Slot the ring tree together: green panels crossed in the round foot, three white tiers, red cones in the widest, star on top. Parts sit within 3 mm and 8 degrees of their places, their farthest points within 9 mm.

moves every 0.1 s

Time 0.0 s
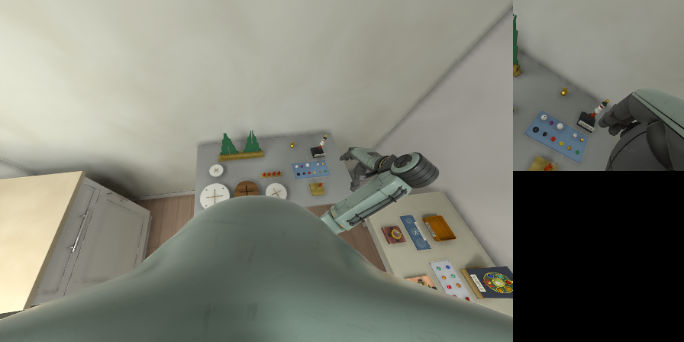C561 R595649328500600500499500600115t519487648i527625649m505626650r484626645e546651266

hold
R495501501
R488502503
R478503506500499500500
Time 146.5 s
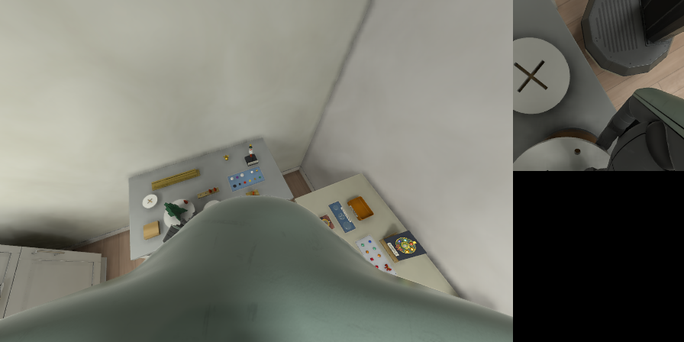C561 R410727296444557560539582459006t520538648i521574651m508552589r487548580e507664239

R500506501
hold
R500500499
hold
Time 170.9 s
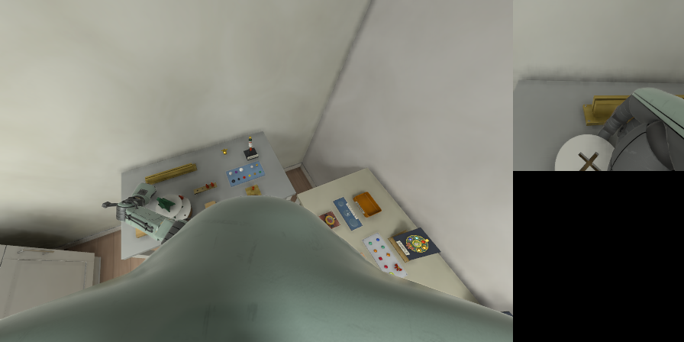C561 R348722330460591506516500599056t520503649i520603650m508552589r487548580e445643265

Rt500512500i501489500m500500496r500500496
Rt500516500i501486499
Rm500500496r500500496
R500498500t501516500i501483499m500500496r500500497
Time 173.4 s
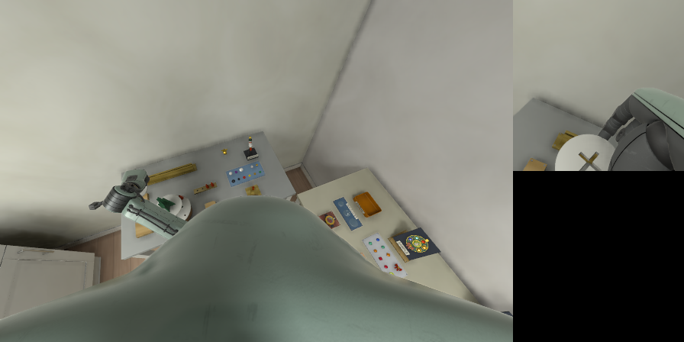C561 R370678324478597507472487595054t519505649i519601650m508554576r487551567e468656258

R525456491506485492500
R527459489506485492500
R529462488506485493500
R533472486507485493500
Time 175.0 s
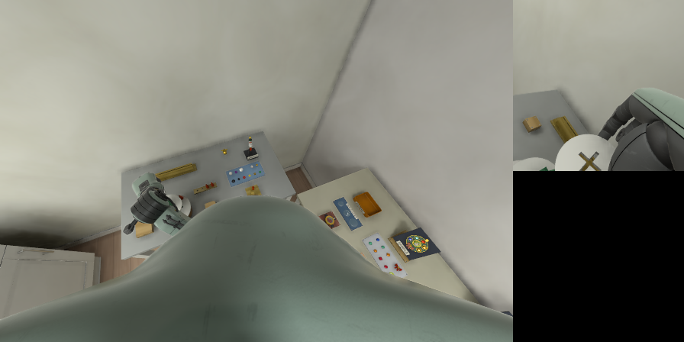C561 R401663310492597521431479569054t519505649i519601650m508554576r487551567e491663247

R494511493
R494510494
R497508497
R499507499
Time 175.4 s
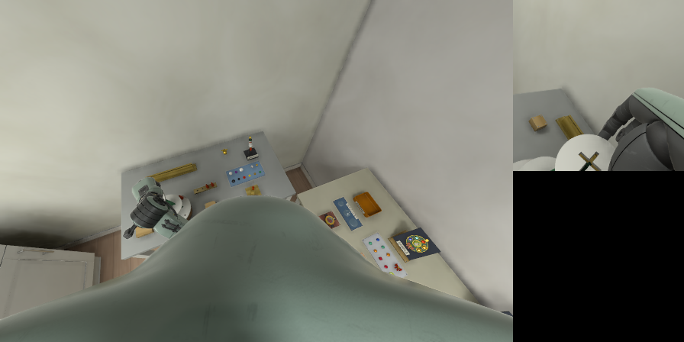C561 R399668309492597521431479569054t519505649i519601650m508554576r487551567e493663246

R501504501500500501500
R502501503
R502499504t499516500
R502500505
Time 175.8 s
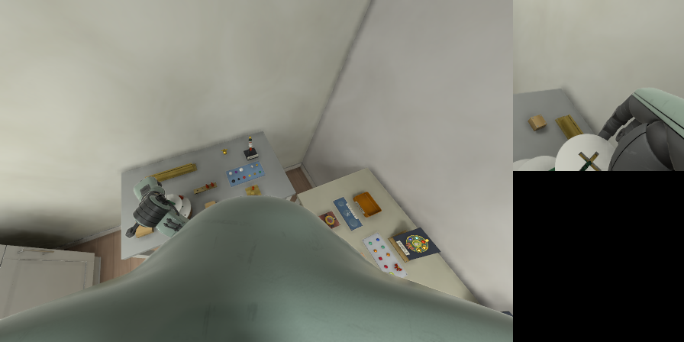C561 R400668310491597521431479569054t519505649i519601650m508554576r487551567e494664246

R502501505494500503500
R502501505487500506500
R503501505485500507500
R503502505485500507500
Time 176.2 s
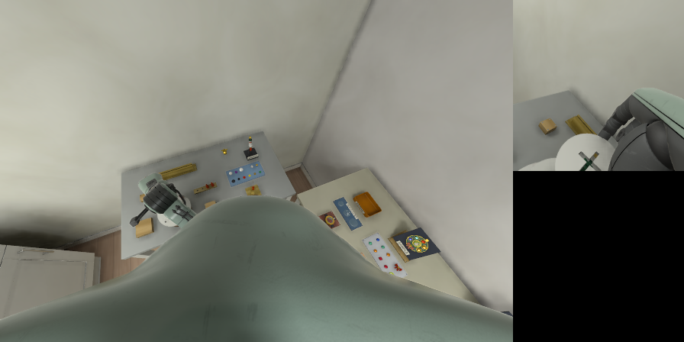C561 R400669311483598503433486573054t519505649i519601650m508554576r487551567e493663248

R502502504485500506500
R502502503486501506500
R501503503487501506500
R501503502488500505500
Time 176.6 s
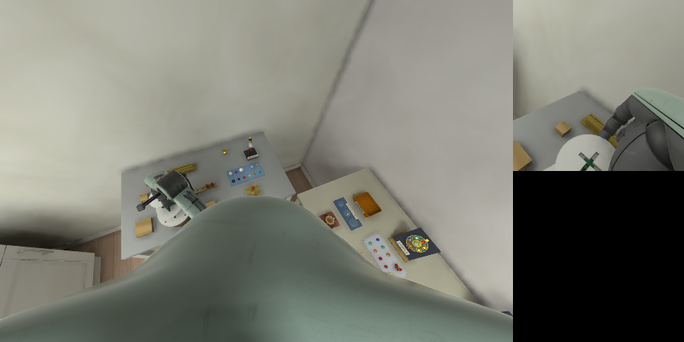C561 R400670311474595483434495575054t518505649i519601650m508554576r487551567e492663251

R501504500489500505500
R500504499491500504500
R499505499495500502500
R499505499498500501500
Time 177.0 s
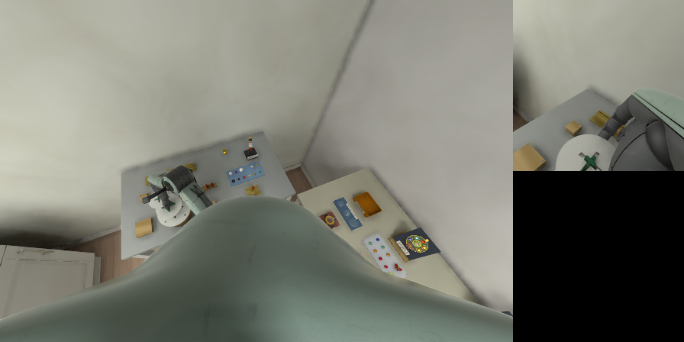C561 R400672311469591472434501575054t518505649i519601650m508554576r487551567e492663252

R500503499
hold
hold
hold
Rt502516500
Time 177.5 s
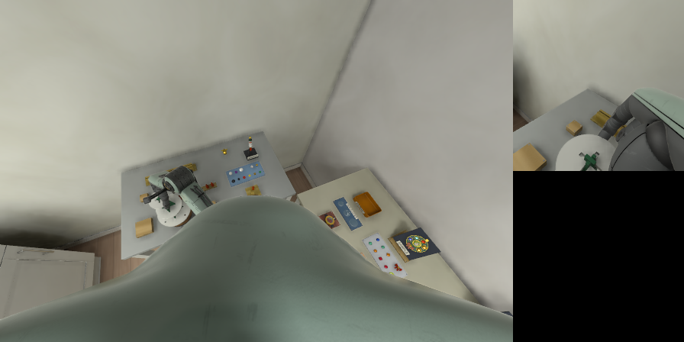C561 R400672311469591472434501575054t518505649i519601650m508554576r487551567e493663251

hold
hold
hold
R501506500
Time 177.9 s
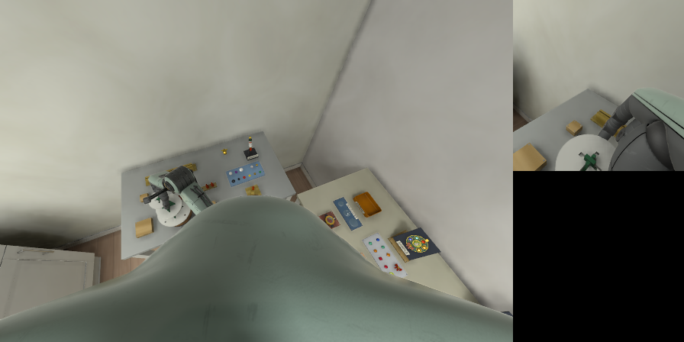C561 R400673311469591472434501575054t519505649i519601650m508554576r487551567e493663251

R501512500
R500516500
R500518500500501499500
R500515500
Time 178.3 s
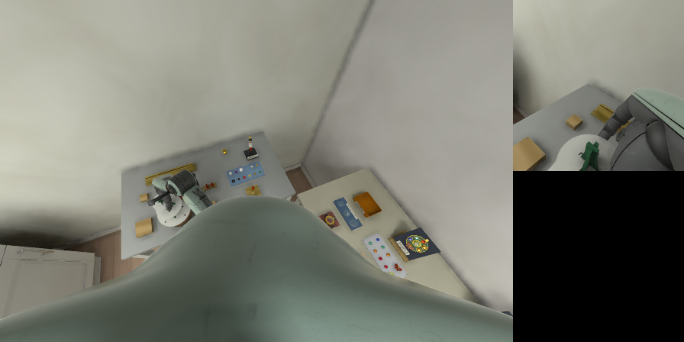C561 R400680311470591472435501576054t519505649i519601650m508554576r487551567e495663249

R500511500500500500500
hold
R500501500
R500501500
hold
Rt500512500i501488500
Rt500504500i500496500
Rt500499500i500501500
hold
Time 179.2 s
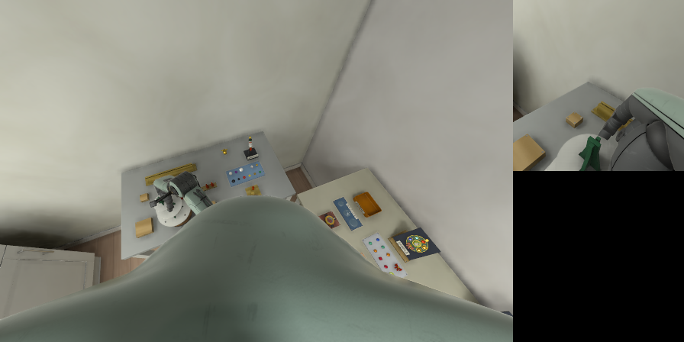C561 R400682311470591472434501575055t519504649i519602650m508554576r487551567e495663249

Rt500499500i500501500
hold
Rt500497500i500503500
Rt500493500i500508500m500499504r500499504
Rt500490500i500512500m500499507r500497507
Ri500510500m500500507r500498509
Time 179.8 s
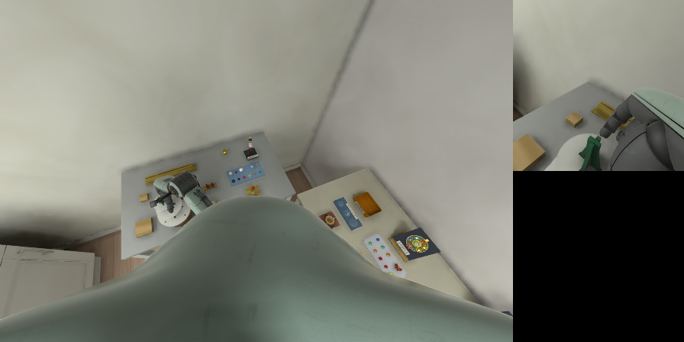C561 R400682311470591472434501575068t519495649i519612650m508553580r487550571e495663249

Rt500497500m499500507r500499507
Rt500501500m499499506r500500505
R500499500t500502500m500499505
R501492500t500502500r500500502
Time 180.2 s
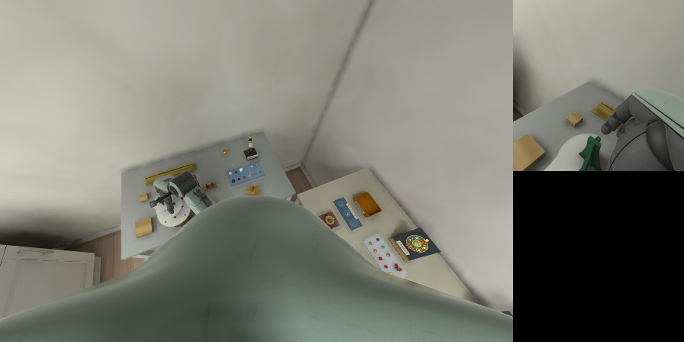C561 R400682311470591472434501575072t519494649i519617650m508552588r487549579e495663249

R503483502
R509477508
R514475513
R514480513
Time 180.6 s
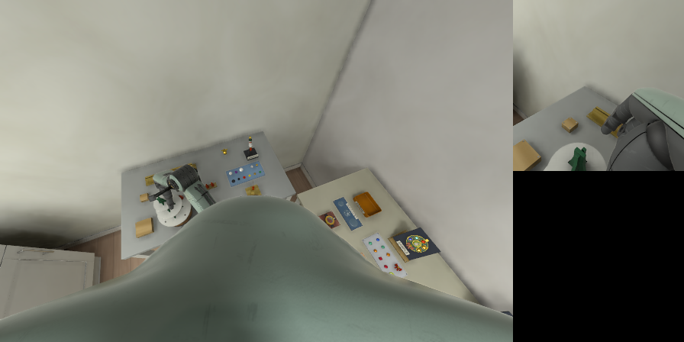C561 R404673314469591472435501576071t519495649i519617650m508552589r487549580e493663252

R511488510
R506495505
R502499501
hold
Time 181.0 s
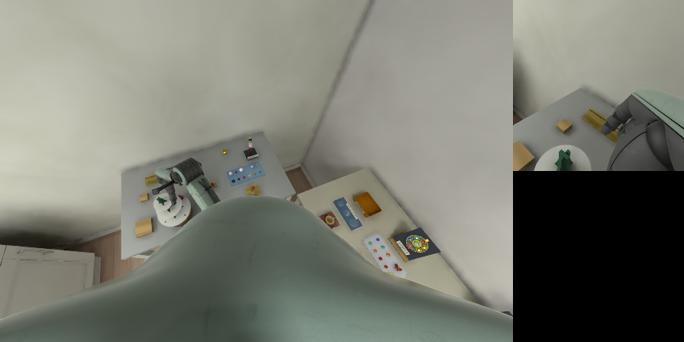C561 R407669316469591472434501575071t519495649i519617650m508552589r487549580e493663254

hold
R501501503503500496500t500503500i500496500
R502502506508499493500t500506500i500493500
R502505509511499490500t500509500i500491500
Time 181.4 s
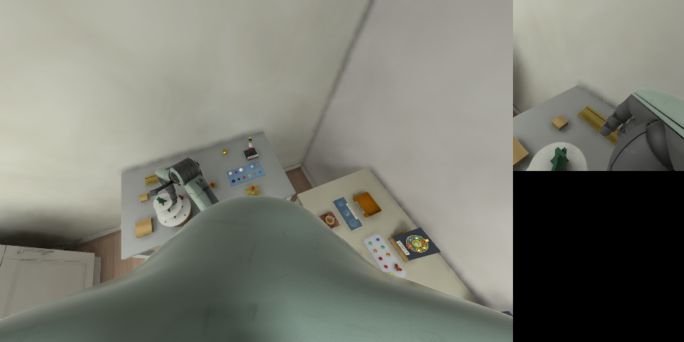C561 R407670317473593475434501575067t519497649i519614650m508552589r487549580e492663254

R504509512513499488500t500510500i500490500
R508516516514499488500t500510500i500490500
R512523519513499488500t500510500i500489500
R515529521513499488500t500510500i500489500
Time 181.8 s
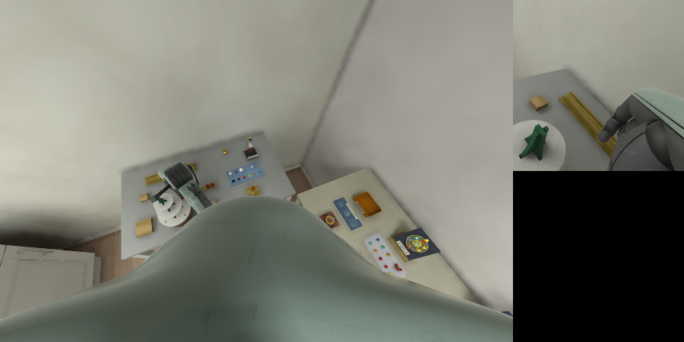C561 R412677326493600496433498574046t519511649i519600650m508552589r487549580e491663254

R517535523514499488500t500509500i500489500
R518538524514499487500t500509500i500490500
R518538524514499487500t500509500i501490500
R518538524514498488500t500510500i501495500
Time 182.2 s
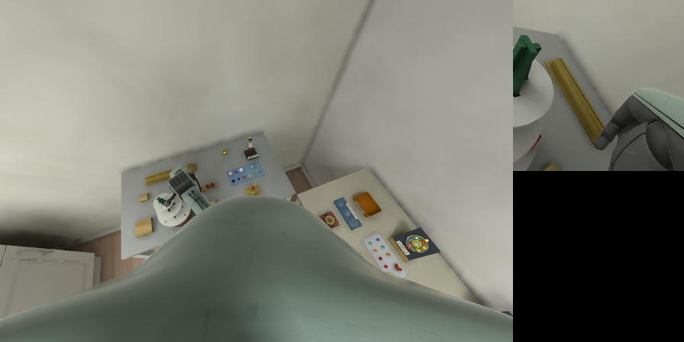C561 R420693337512598516431497572028t519522649i519586650m508552589r487549580e494663250

R518537522514498488500t500510500i501495500
R518530515514499488500t500504500i500495500
R516522508514499489500t500504500
R512514502512499491500t500504499i500497499
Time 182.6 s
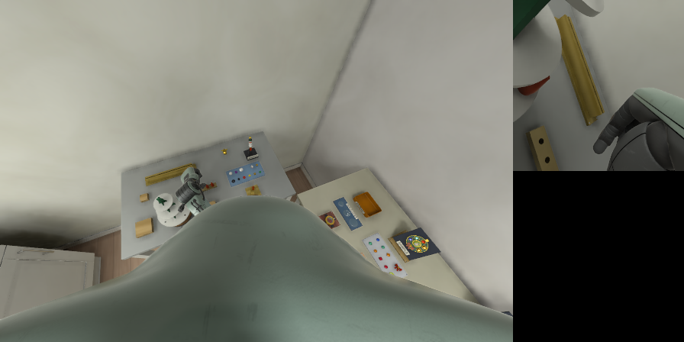C561 R429706345528589536428495570017t519530649i520580650m508552589r487549580e497664246

R508507498509499493500t501509498i501493498m500500498r500500497
R505504498t500501500i500499500m500500501r500499500
R502501500501500499500t500503500i500497500m500500499r500500499
Rt500505499i501495499m500500497r500501497
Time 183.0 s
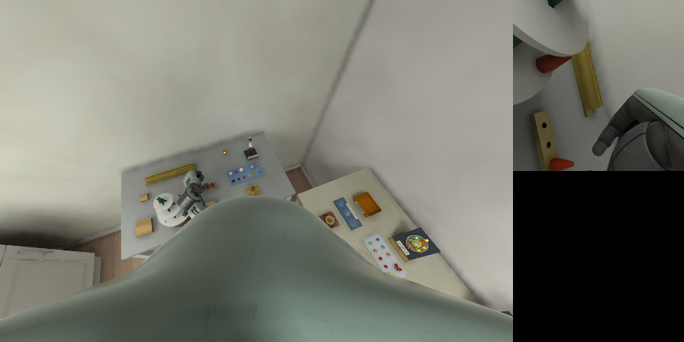C561 R431708345534584543427494569010t520535648i521577649m508552589r487548579e499664244

Rt500498500i500502500m500500501r500500501
R499501500i499505501
R500506500
R500513501
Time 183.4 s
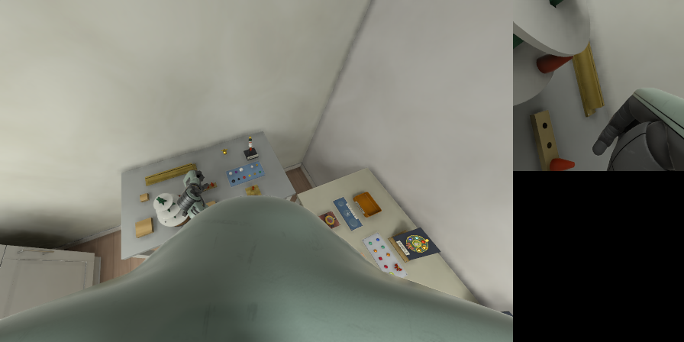C561 R431708345534584543427494569012t520534648i521578650m508552589r487548579e499664244

R501520502
R501522502
R501519501
R501513501
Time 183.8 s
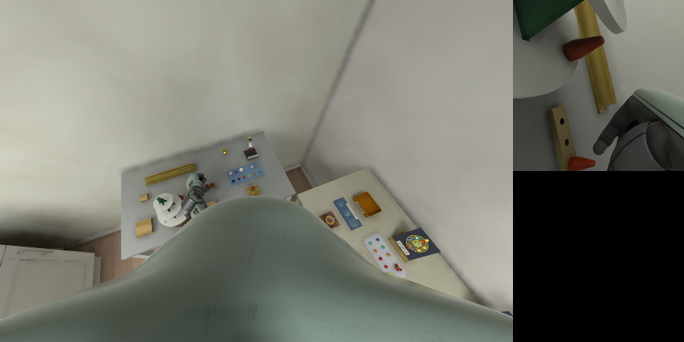C561 R431717346534584543427494569013t520533648i520579650m508552590r487548580e499664244

R501507500500500500500
hold
R500500500
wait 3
Rt500503500i500497500
Rt500505500i501496500
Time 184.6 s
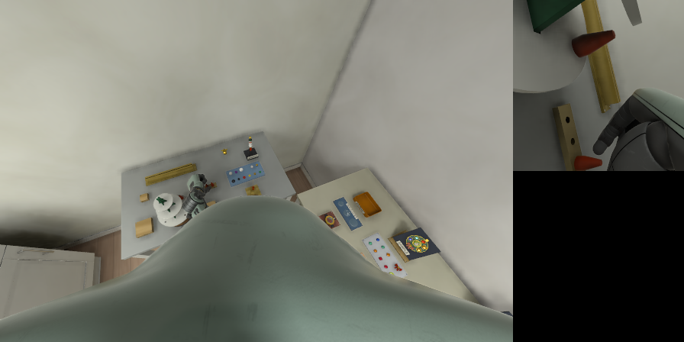C561 R432719346534584543427494569013t520534648i520579650m508552590r487548580e499664244

Ri501495500
Rt500504500i501495500
Rt500503500i500496500
Rt500503500i500496500
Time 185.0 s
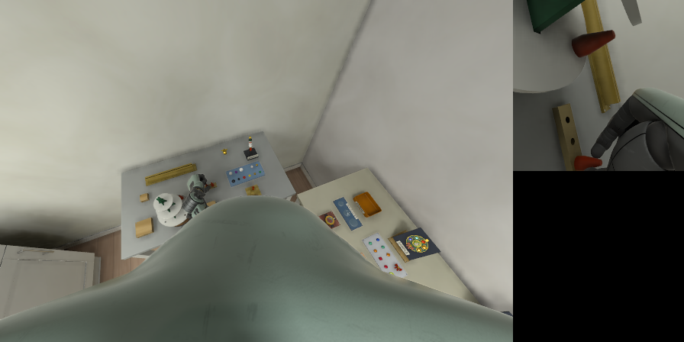C561 R432719346534584543427494569004t520539648i521573650m508552590r487548580e499664244

Rt499503500i500496500
Rt500504500i501495500
Rt500501500i500497500
Rt501503499i501497499m500500499r500500499
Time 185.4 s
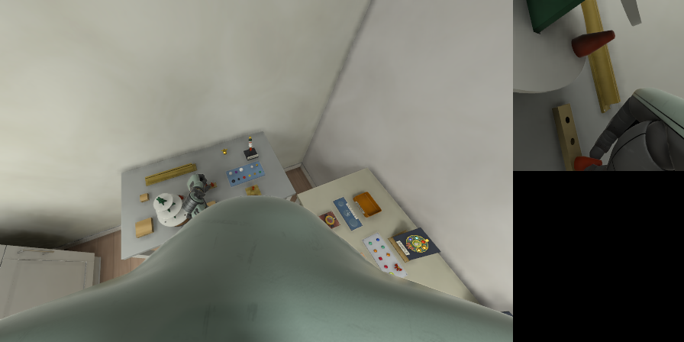C561 R431719346534584543427494569000t519541649i522570651m508552590r487548580e499664244

Rt501507498i501493497m500500497r500500497
Rt501509497i501492497m500499496r500500496
R500499500t501509497i501492497m500500496r500500496
R500497500m500500496r500500496
